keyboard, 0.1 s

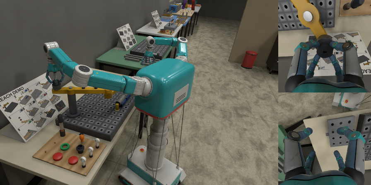R 131 688 1716, -1 100 0, -95 -1 -31, 80, tips 0 -47 123, 47 0 123, 0 47 123, -47 0 123. L -481 608 1126, -1 100 1, 39 1 -92, 38, tips 0 26 123, 25 0 124, 0 -25 124, -26 0 124. Base. Camera 868, 4 50 86, 100 -7 0

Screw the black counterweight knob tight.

R> x1 L> r1 e12 x16
